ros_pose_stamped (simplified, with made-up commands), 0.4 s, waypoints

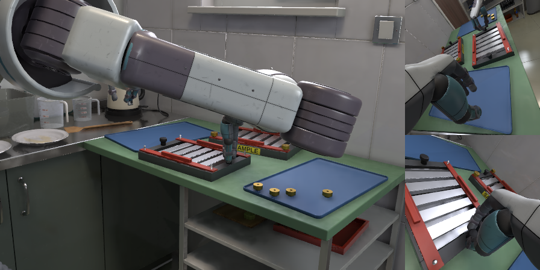R 656 -107 57, -2 1 -100, 77 64 0, 15, tips 21 39 153, 30 75 154, 6 74 154. L 625 422 165, 0 0 -100, -41 91 0, 35, tips 21 -30 154, 30 -85 154, 5 -86 154. Base. Camera -315 -945 477, 69 67 -27, 71 -71 2
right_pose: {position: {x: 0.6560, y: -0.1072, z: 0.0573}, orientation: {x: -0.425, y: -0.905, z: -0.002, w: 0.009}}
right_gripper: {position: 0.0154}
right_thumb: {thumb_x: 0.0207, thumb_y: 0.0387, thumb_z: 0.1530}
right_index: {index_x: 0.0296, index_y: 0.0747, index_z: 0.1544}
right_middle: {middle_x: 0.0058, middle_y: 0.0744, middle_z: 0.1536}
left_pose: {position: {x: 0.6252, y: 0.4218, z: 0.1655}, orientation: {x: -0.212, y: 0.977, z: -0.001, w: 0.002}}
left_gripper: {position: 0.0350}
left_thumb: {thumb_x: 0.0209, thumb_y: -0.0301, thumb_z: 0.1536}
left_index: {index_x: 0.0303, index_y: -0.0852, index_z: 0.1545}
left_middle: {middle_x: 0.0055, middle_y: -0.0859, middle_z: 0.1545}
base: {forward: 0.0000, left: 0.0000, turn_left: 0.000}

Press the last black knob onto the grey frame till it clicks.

right_pose: {position: {x: 0.6563, y: -0.1083, z: 0.0448}, orientation: {x: -0.426, y: -0.905, z: 0.001, w: 0.011}}
right_gripper: {position: 0.0006}
right_thumb: {thumb_x: 0.0230, thumb_y: 0.0545, thumb_z: 0.1488}
right_index: {index_x: 0.0293, index_y: 0.0655, index_z: 0.1515}
right_middle: {middle_x: 0.0057, middle_y: 0.0711, middle_z: 0.1524}
left_pose: {position: {x: 0.6274, y: 0.4216, z: 0.1644}, orientation: {x: -0.212, y: 0.977, z: -0.001, w: 0.001}}
left_gripper: {position: 0.0345}
left_index: {index_x: 0.0303, index_y: -0.0845, index_z: 0.1549}
left_middle: {middle_x: 0.0055, middle_y: -0.0853, middle_z: 0.1544}
